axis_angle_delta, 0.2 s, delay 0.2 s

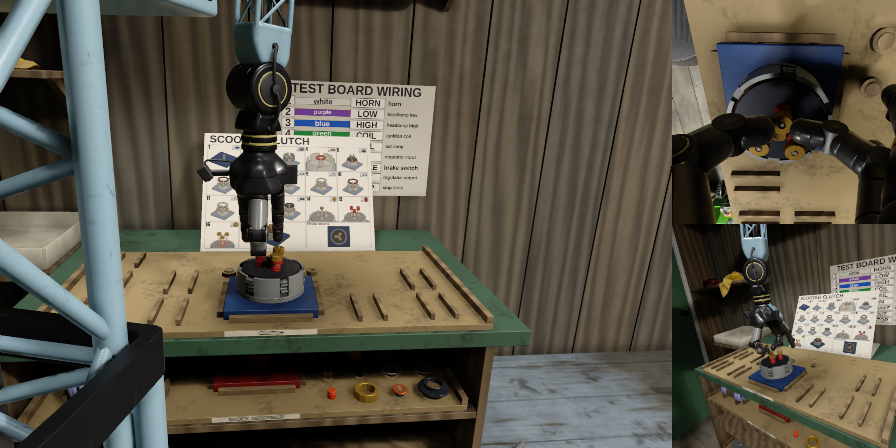R 525 -44 110, 0 0 -100, 97 26 0, 12, tips 0 -20 158, 30 95 176, 0 15 160, -30 95 176. Camera -281 -303 405, 95 15 -28, 16 -99 4

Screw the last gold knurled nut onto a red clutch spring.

position: 0.0 -0.2 -0.1; rotation: 0.01 0.00 -1.00 57.2; gripper: 0.0; thumb: 0.0 0.5 -0.2; index: 0.0 0.0 0.0; middle: 0.0 -0.7 -0.3; ring: 0.0 0.0 0.0
